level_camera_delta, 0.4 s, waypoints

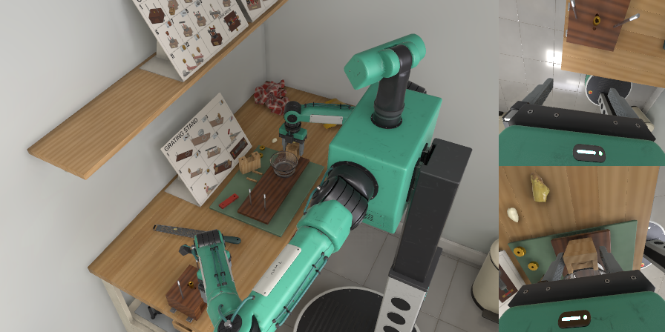R 112 1403 1540, 1 100 1, 87 -1 -49, 68. L -170 1282 804, 1 100 0, 51 0 86, 110. Base. Camera 1483, -4 69 72, 100 6 0

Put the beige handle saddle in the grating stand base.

R467458494500511500484 L500500500500500500500 B500500500
